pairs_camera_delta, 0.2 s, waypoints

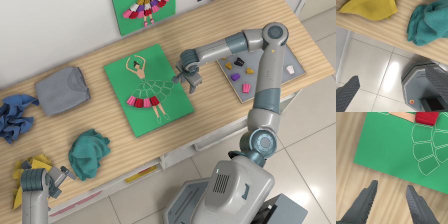R 91 -122 1734, 1 34 94, -59 -76 28, 56. L -396 294 1361, 1 34 94, 59 -76 27, 128. Base. Camera 2479, -1 -34 -94

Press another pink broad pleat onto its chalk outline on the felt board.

R: position x=+79 y=-18 z=+7 rotation rx=+0.2 ry=-1.8 rz=-6.2 | L: position x=+0 y=+0 z=+0 rotation rx=+0.0 ry=-0.1 rz=+0.0 | base forward=+0 left=+0 turn_left=+0.0
